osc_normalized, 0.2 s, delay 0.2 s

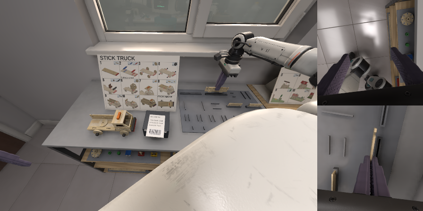R 366 -624 81, 0 0 -100, 81 -58 0, 3. L 380 280 147, -1 1 -100, 82 -57 -1, 86. Base. Head -33 49. Camera 135 -43 498, 55 -36 -75, -55 -84 0

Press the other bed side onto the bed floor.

[0.015, 0.340, 0.069, 0.000, 0.000, 0.000, 1.00, 0.000, 0.000, 0.000, 0.000, 0.000, 0.000, -0.35, 0.000, 0.000, 0.000, 0.000, 0.000]
